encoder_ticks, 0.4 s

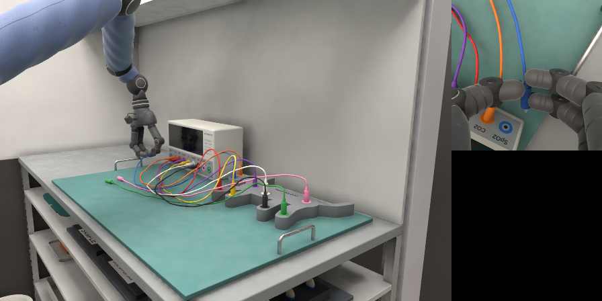R joints 123 0 -128 80 -70 35 68, 845 44 948, 1 -19 -98, -9 98 -19, 1, tips 0 -14 158, 15 7 161, -15 13 160. Torso joints 555. Base. Camera -10 -1005 1230, 76 61 -19, 63 -78 0
3443,2043,586,2962,1256,2445,2822,1,0,-14,158,15,7,161,-15,13,160,555,0,0,2048

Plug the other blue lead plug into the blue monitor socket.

3406,2000,564,2856,1185,2474,2944,0,0,5,146,15,-10,150,-15,-3,151,554,0,0,2048
